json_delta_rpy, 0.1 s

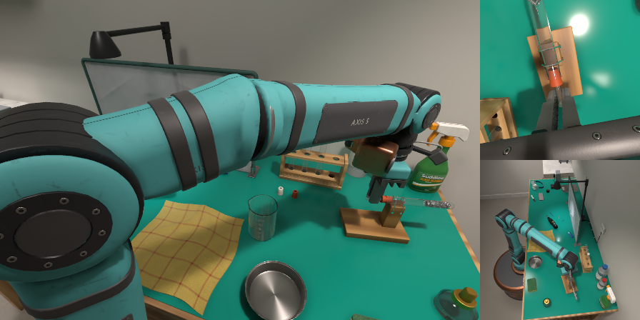R 522 -401 967, 0 -2 -100, -98 -19 0, 8. Camera 9 -238 1362, 78 28 -56, 33 -94 0

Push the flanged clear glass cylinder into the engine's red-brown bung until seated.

{"arm": {"rotation": {"roll": 0.2, "pitch": 0.1, "yaw": 0.0}, "grip": 0.44}}
